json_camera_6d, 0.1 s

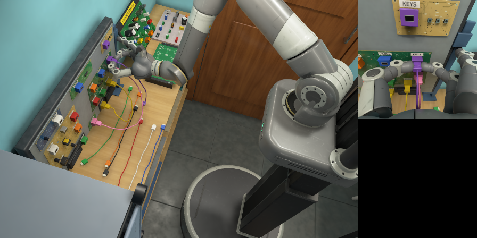R -259 -229 1156, -95 -20 25, 31 -77 56, 11, tips 0 -19 157, 30 94 176, 0 16 160, -30 94 176. Base. Camera 1946, 11 -55 -83
{"arm": {"position": [-0.259, -0.229, 1.156], "rotation": [-0.075, -0.608, -0.791, 0.311, -0.768, 0.560], "gripper": 0.011, "thumb": [0.000, -0.019, 0.157], "index": [0.030, 0.094, 0.176], "middle": [0.000, 0.016, 0.160], "ring": [-0.030, 0.094, 0.176]}, "base": [0.000, 0.000, 0.000]}

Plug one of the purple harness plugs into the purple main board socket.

{"arm": {"position": [-0.259, -0.229, 1.157], "rotation": [-0.076, -0.608, -0.791, 0.312, -0.767, 0.560], "gripper": 0.016, "thumb": [0.000, -0.022, 0.157], "index": [0.030, 0.095, 0.176], "middle": [0.000, 0.018, 0.160], "ring": [-0.030, 0.095, 0.176]}, "base": [0.000, 0.000, 0.000]}
